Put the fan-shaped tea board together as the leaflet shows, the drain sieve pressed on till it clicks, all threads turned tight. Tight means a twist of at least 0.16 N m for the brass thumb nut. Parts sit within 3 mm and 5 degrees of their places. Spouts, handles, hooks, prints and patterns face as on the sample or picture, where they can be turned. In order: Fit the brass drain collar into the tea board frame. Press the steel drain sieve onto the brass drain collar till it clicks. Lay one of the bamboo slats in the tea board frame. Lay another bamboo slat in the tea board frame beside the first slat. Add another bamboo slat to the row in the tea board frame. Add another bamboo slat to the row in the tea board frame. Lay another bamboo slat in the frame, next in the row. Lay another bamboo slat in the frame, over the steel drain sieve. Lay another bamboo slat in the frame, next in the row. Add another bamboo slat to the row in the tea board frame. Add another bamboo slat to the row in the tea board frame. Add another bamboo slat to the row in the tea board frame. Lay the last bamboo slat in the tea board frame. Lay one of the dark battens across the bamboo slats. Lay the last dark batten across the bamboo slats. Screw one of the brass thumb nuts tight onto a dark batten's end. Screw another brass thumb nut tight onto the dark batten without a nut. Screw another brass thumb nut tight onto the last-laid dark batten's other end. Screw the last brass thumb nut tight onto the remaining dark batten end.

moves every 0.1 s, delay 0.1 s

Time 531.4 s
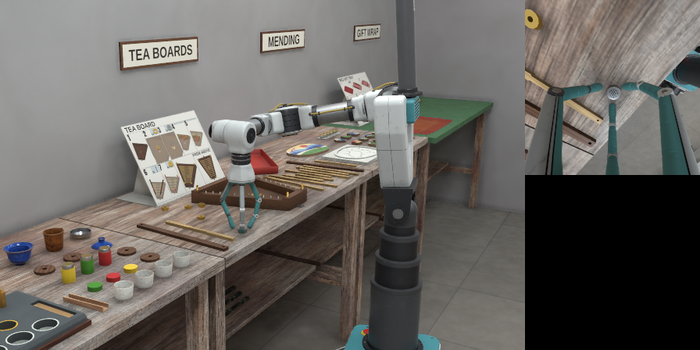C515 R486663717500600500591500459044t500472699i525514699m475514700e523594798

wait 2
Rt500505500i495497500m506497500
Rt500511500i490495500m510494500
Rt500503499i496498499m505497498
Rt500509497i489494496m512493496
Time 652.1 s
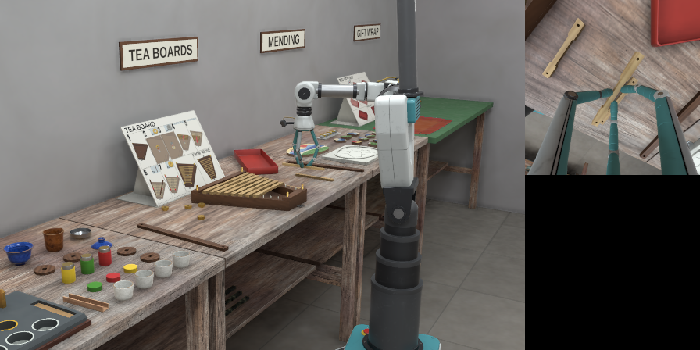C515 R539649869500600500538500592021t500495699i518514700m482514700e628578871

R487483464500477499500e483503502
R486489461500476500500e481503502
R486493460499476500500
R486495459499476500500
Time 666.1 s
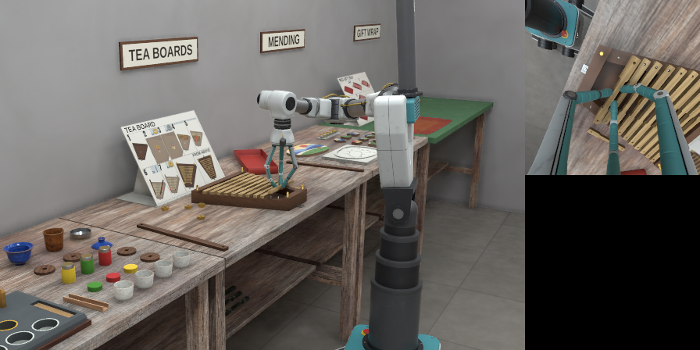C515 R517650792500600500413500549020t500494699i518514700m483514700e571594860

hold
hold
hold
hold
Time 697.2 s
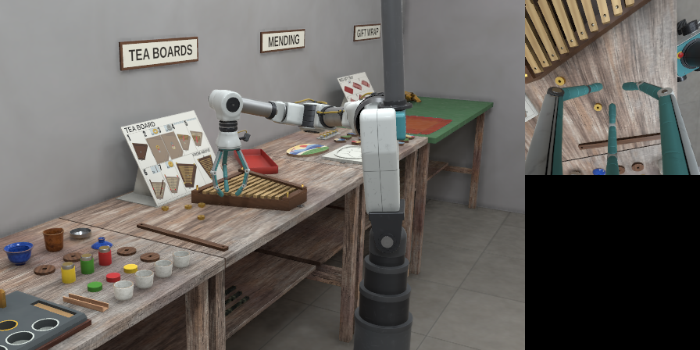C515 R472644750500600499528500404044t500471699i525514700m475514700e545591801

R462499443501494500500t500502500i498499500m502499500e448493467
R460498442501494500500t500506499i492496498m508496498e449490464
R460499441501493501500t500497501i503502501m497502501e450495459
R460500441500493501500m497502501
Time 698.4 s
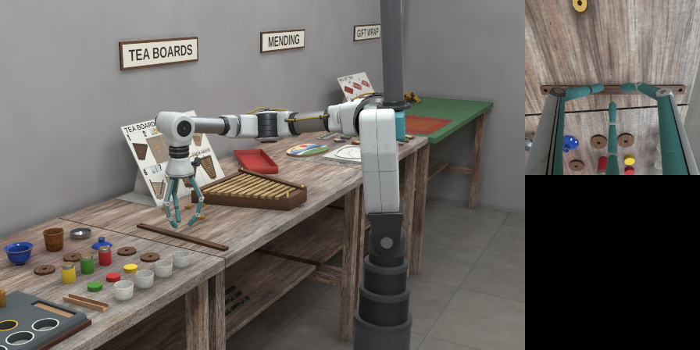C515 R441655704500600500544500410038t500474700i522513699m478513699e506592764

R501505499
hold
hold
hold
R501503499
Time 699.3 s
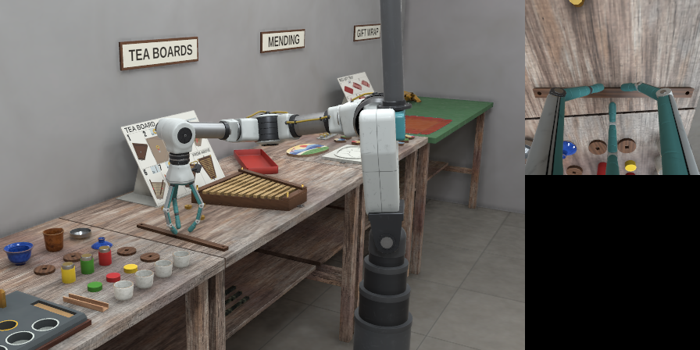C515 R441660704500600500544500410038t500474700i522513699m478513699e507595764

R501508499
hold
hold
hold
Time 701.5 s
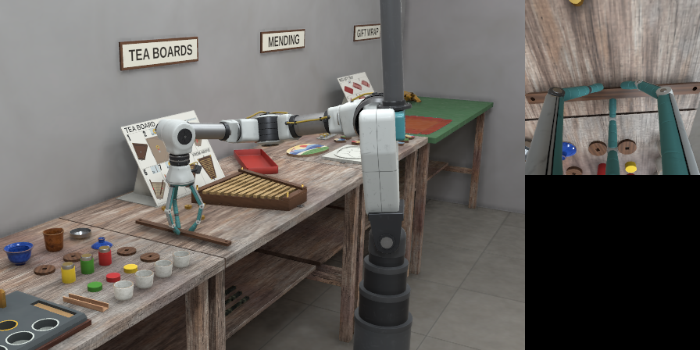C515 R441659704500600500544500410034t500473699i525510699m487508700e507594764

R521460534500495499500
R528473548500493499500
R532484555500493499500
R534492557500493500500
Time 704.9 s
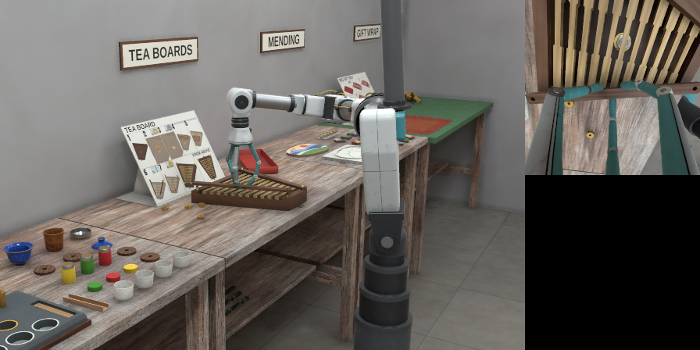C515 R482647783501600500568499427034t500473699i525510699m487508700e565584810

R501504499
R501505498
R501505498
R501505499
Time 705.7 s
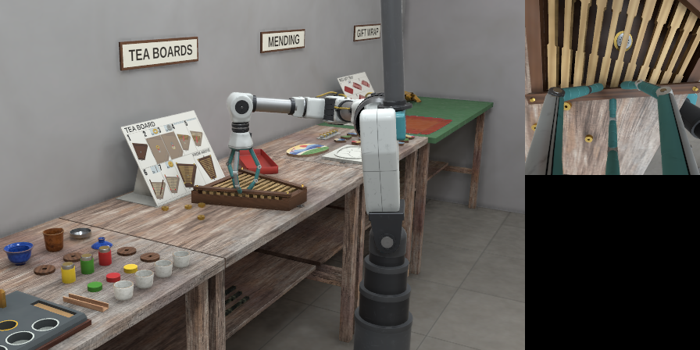C515 R483651783501600500568499427034t500473699i525510699m487508700e566585810

hold
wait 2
Ri498502500m500499500
R501499500t500501500i499501500m500499500
Rt500499500i501500500m500500499
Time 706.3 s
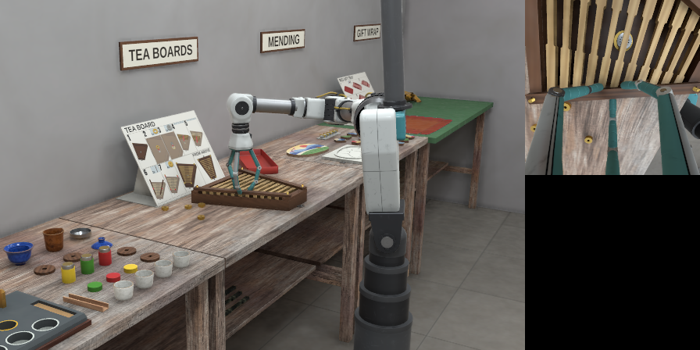C515 R483652783501600500568499427034t500473699i525510699m486509700e566586810

Rt500498500i502501500m500500499
Rt500497500i502501500m499500500
Rt500497500i503502500m499501500
Rt500494500i504503500m495503500
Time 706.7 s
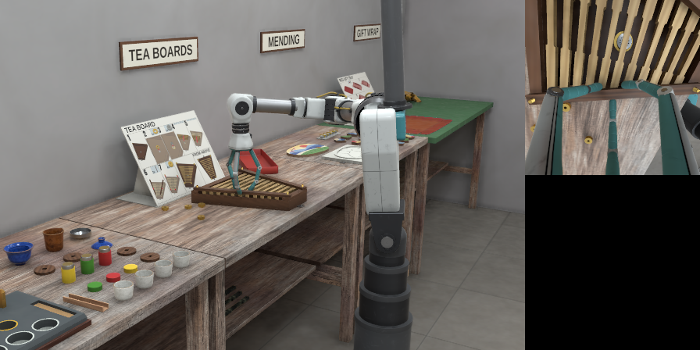C515 R483652783501600500568499427039t500470699i527511699m484510700e566586810

Rt500494500i505505500m489506499
Rt500497500i502504500m487507499
Rt500501500i499502500m491504500
R500495499i498501500
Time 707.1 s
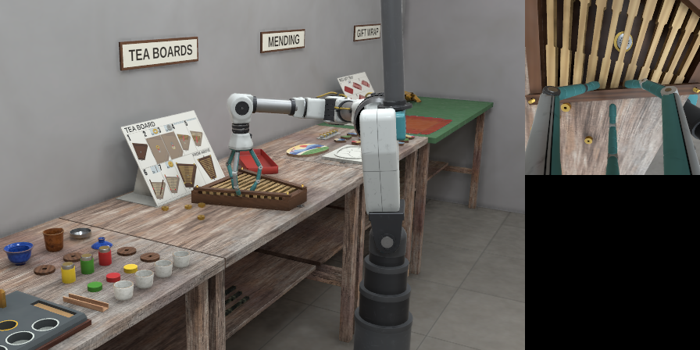C515 R483652783501600500568500427056t500465699i531516700m472516699e566586810

R500490499
R500485499
R501481498
R501482498
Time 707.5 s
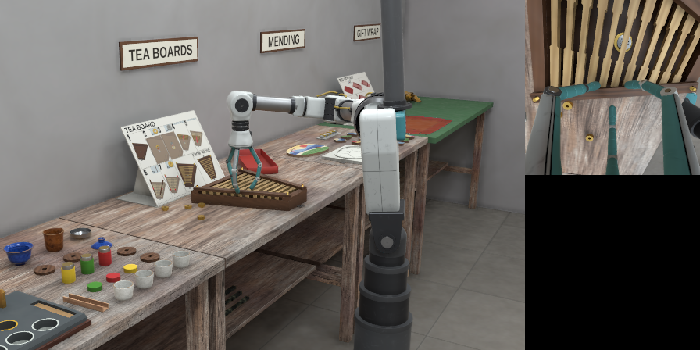C515 R482648783501600500568500427055t500466699i530517700m470517700e566585810

R501485498
R501490499
hold
hold
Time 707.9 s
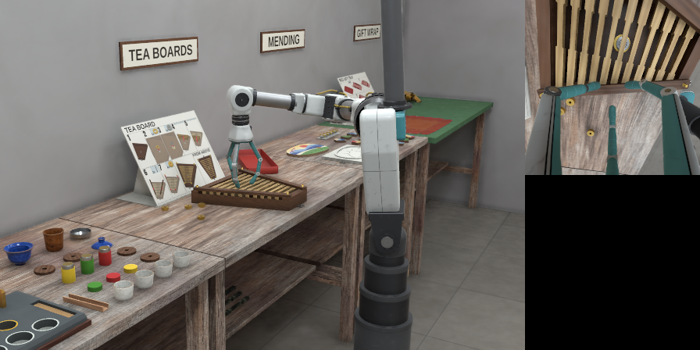C515 R483645783501600500568500427055t500466699i530517700m470517700e566584810

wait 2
Rt500497501i502502501m498502501
Rt500482504i515509504m485509504
Rt500460504i534520504m466520503
Rt500454500i545526499m456526499
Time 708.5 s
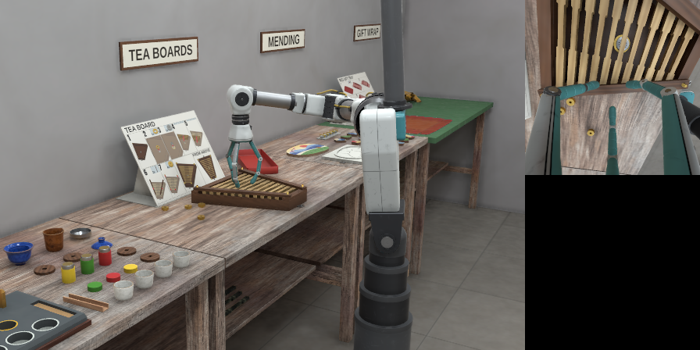C515 R483645783501600500568500427068t500459701i535520701m465520702e566584810

Rt500461496i536521496m464521496
Rt500478496m481511496
hold
Ri501501499
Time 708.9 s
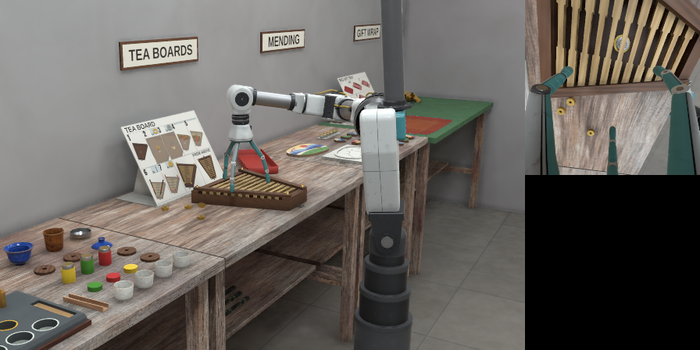C515 R483645783501600500568500427175t500405700i583548700m418548700e566584810

hold
R496498498t500505500i496497500m504497500
R489498497t500511500i491494500m509494500
R480498496500498500500t500511500i490494500m509494500e481500495
R474499495500495500500t500511499i491495499m509495499
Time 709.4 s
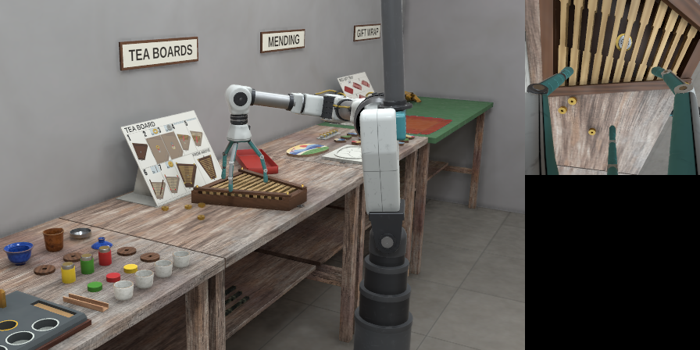C515 R480644783501600500569499427161t500413700i576543700m424543700e564584810

R471499494500484500500t500511500i491495500m509495500
R472498495500471500500t500512500i490494500m509495500
R474499495500459500500t500512500i490494500m510494500
R475500495500452500500t500512500i490494500m509495500
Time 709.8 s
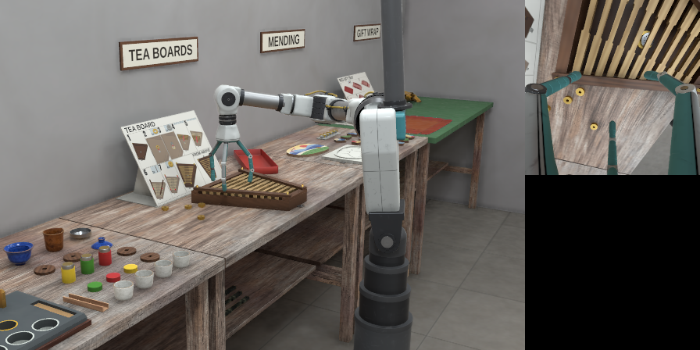C515 R471644781502600500582499443133t500428700i563536700m436537700e555584807

R475501495500450501500t500512500i490494500m510495500
R475502495500449501500t500512500i490494500m510495500
R476504496500449501500t500512500i490494500m510494500
R476506496500449500500t500512500i490494500m510494500
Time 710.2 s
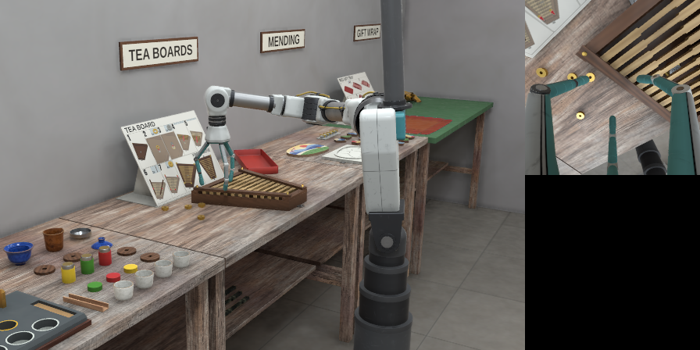C515 R462645780501600501600499498102t500444700i550529700m449530700e547585803

R477508496500449500500t500512498i490494500m510494500
R478510496499450501500t500512487i489494494m510494498
R480512495499449501500t500512477i489494483m510494487
R482514496499449501500t500512473i490494473m510494477
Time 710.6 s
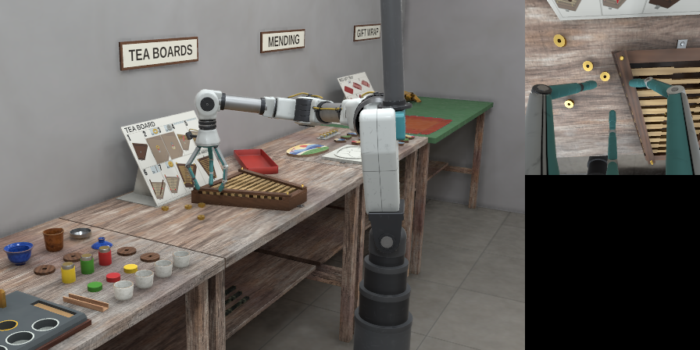C515 R454649779501600500584499554068t500462690i535520696m463522698e541585800

R485518496500451501500t500511482i491495476m510494472
R488521497500454501500t500509492i492495486m509495482
R492524498500463501500t500502498i498499495m507496492
R495527499t500502500i498499499m501499498
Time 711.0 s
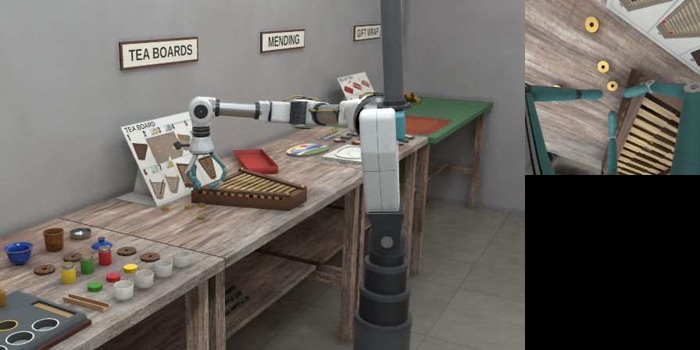C515 R449655778500600500543500590038t500476668i523513668m477513668e536587797

R497526498500490500500t500501500m501499499
R499522498t500504498i495497498m504498498
R500513499t500501500i498499500m502499500
R501507499t500502499i497499499m502499499
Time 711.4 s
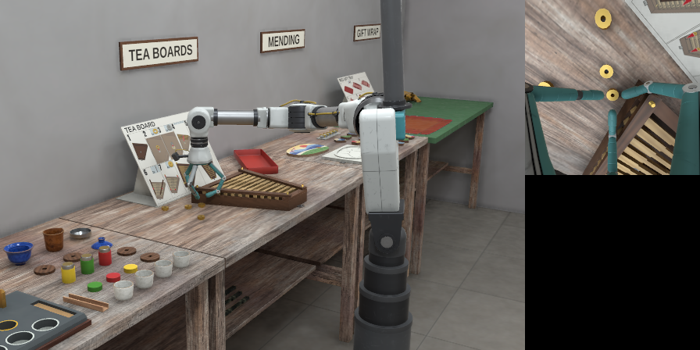C515 R447664778500600500530500595032t500478666i520511666m480511666e535590796

Rt500499501i500501501m499501501
R502502500i500502502
hold
hold
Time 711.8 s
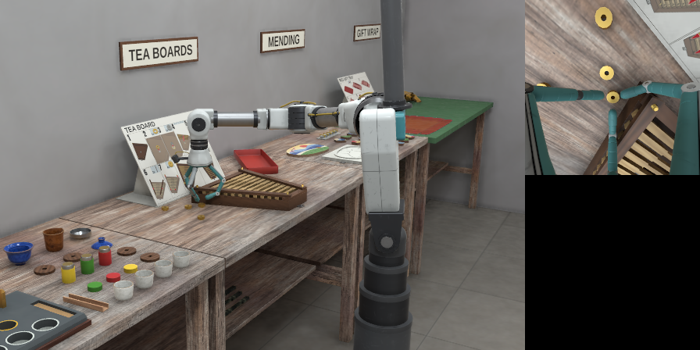C515 R447665777500600500530500595033t500478667i521510668m480512667e535591795

R502491500t500497500i502504501m498501500
R502482500499499500500t500491503i508508503m493504503
R501469499499489500500t500489516i514512520m488506518
R500460497500478500500t500488529i512508529m491505528
R497456492500469500500t500484525i513506524m486508525
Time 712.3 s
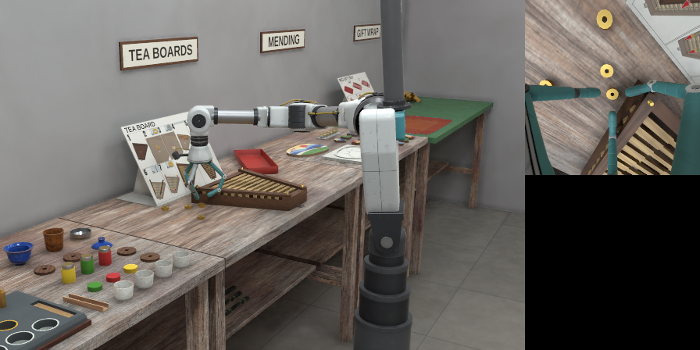C515 R448659778500600500524500597059t500466680i533521683m469518681e535588796

R495458486500464500500t500485513i511505511m486508513
R490467477500462500500t500482504i513506503m485509504
R486479470500461500500t500482501i514507500m485509501
R485497467500461500500t500482500i514508500m485509500
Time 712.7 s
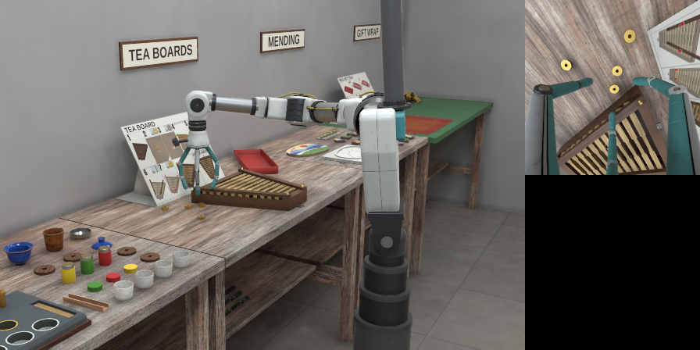C515 R445646773500600500483500598100t500444700i549528700m451528700e531583794

R486512469500464500500t500483500i515509500m485509500
R490524477500474500500t500484500i515509500m486508500
R494529485t500484500i515508500m486508500
R498526493t500486500i513507500m487507500
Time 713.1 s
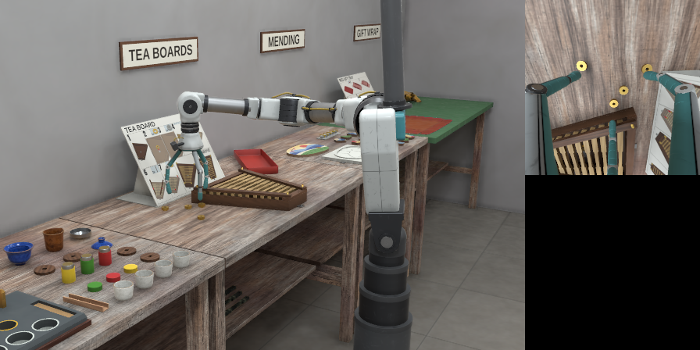C515 R441650764500600500449500586140t500423700i566538700m434538700e526584790

R500520496
hold
hold
R501500499
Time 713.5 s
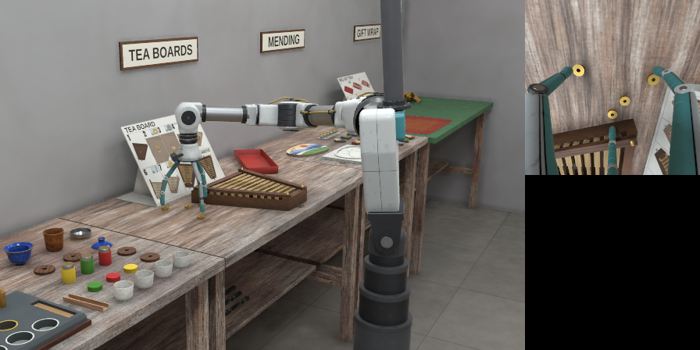C515 R440657763500600500446500584170t500409700i579545700m421545700e526587789

hold
hold
R501501500496500503500
R502504501492500505500
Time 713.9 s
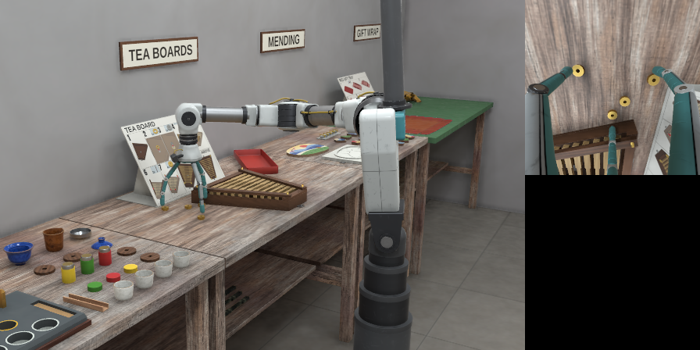C515 R440658763500600500446500584170t500409700i579545700m421545700e526588789

R503506502491500505500
R502506502493500504500
R501505499
hold
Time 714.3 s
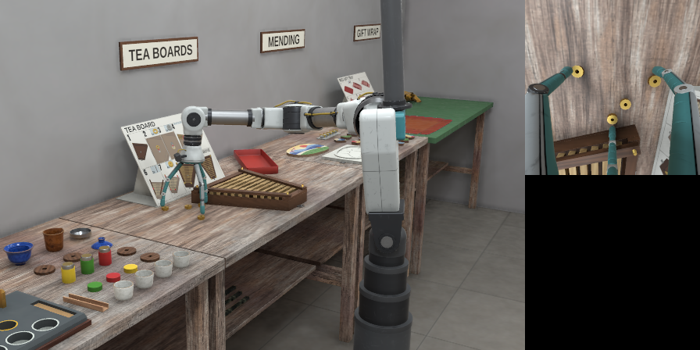C515 R440660763495599490446505584170t500409700i579545700m421545700e531591792

hold
hold
R498499495
R496498490
R494498487
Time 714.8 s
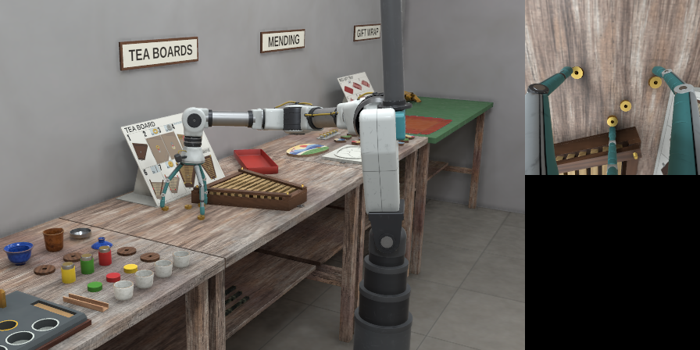C515 R440661762495599490445506584170t500409700i579545700m421545700e531591792

R494498487
hold
hold
R501495499
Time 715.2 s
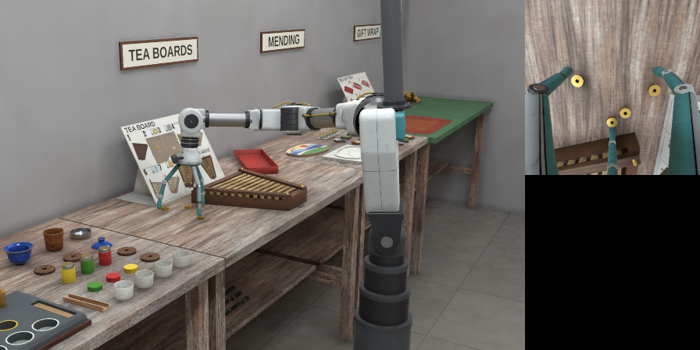C515 R438660759495599490445506584170t500409700i579545700m421546700e528591790

R502492500
R502487500
R501486500
R501486499
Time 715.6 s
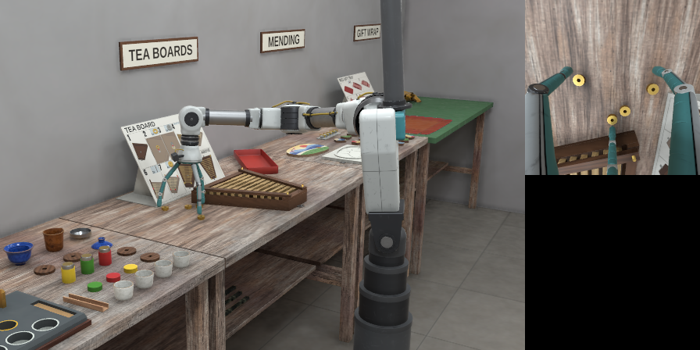C515 R438658759495599490446505584170t500409700i579545700m421546700e528590790

R501489499
hold
hold
hold
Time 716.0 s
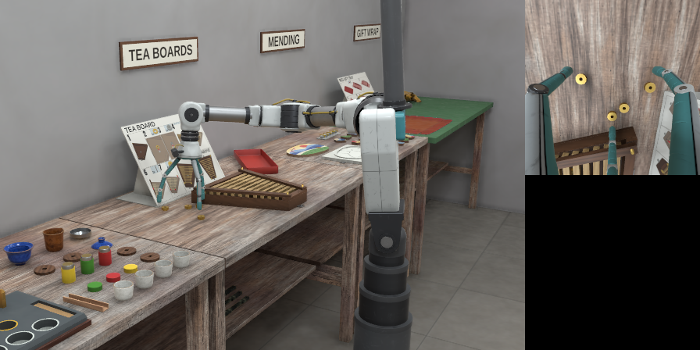C515 R438655759495599490446506584170t500409700i579545700m421546700e528589791

hold
R501490499t500505500i496498500m504498500
R501481499t500510500i491495500m509495500
R502471502t500511499i491495499m509495499
R505468506500502500500t500510499i491495499m509495499
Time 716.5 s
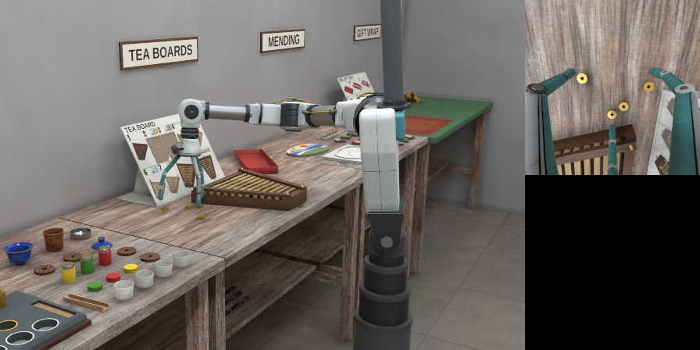C515 R438652759495599490446505584153t500417700i572541700m428541700e528588791

R509475514500509498500t500511500i491495500m509495500
R513486521501519497500t500513500i489494500m511494500
R515497525502532496500t500513500i489494500m511494500
R516504526503542495500t500512500i490494500m510494500
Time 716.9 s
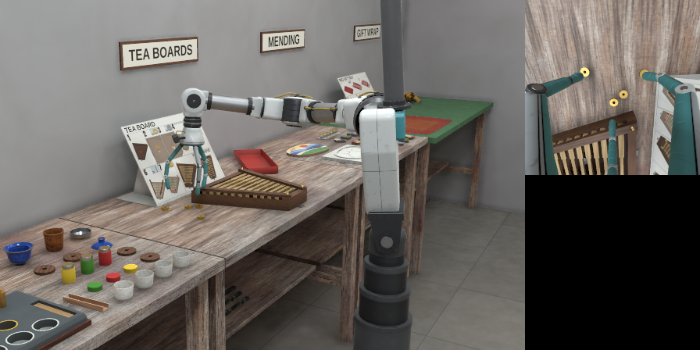C515 R441645764495599491457506590123t500433699i560534700m441534699e530584793

R514512522504547494500t500513500i489494500m511494500
R511519517505548494500t500512500i489494500m511494500
R507528510505538496500t500512500i489494500m510494500
R504533505504527498500t500512494i490494500m510494500
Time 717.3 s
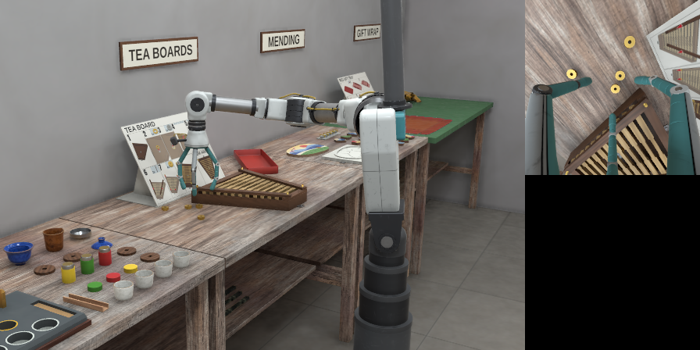C515 R445649772499600497509503600091t500450699i546526699m454527699e533585795

R502535501502514499500t500512484i490494491m510494491
R501534500t500512474i490494481m510494482
R501527499500502500500t500512476i490494471m510494471e499508498
R501519499t500504487i491495478m509495478e500505499
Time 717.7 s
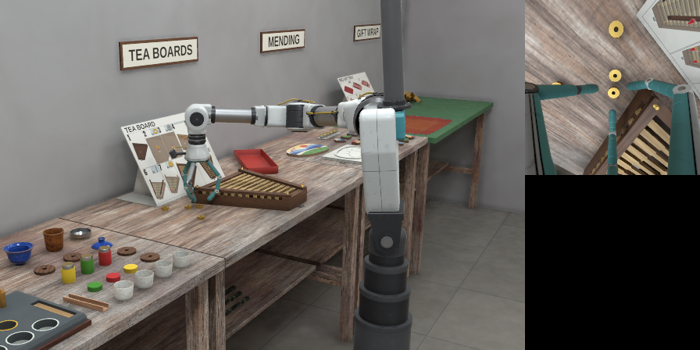C515 R446661774500600500526500597055t500467676i530517684m469518685e533589794

R501509499t500503495i497499489m503499488
Rt500503499i498499497m502499497
Rt500503498i498499498m502499498
Rt500506497i493495497m507495497
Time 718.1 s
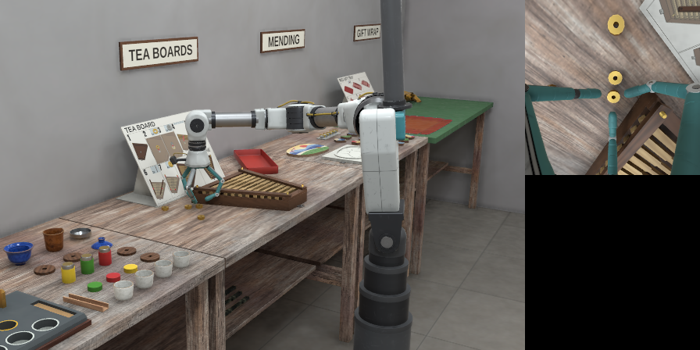C515 R446665774500600500526500596042t500473668i524514667m476514667e533590794

Rt500501500i499499500m501499500
Rt500499501
Ri503502502
hold
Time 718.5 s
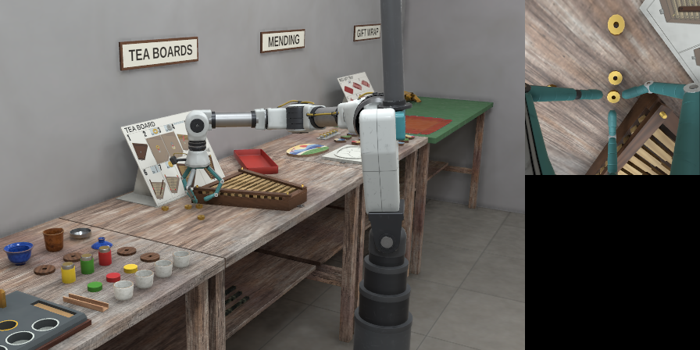C515 R446665774500600500526501596039t500474667i523513668m478513667e533590794

hold
R502504500
R503508501
R504512501
R503512500
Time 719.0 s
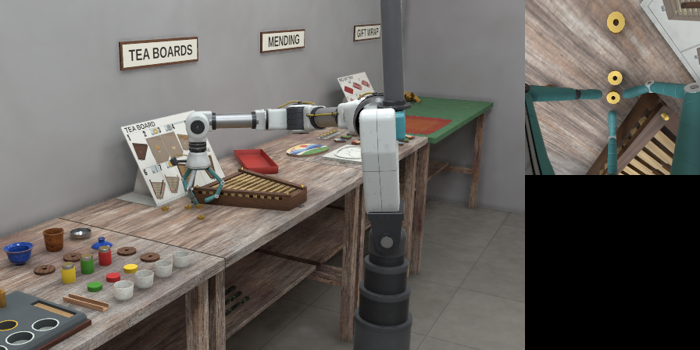C515 R446667774500600500526501596039t500474667i523513668m478513667e534591794

R501511499
R500508499
R500505499
hold
